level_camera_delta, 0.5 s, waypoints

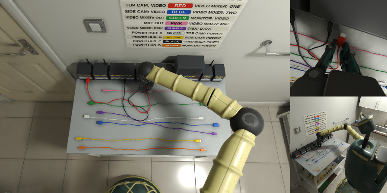R 5 1070 429, 0 100 1, 100 0 -2, 20. Base. Camera 1119, 0 94 33, 100 0 0

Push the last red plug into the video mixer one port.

R500501506500500500480 B500500500
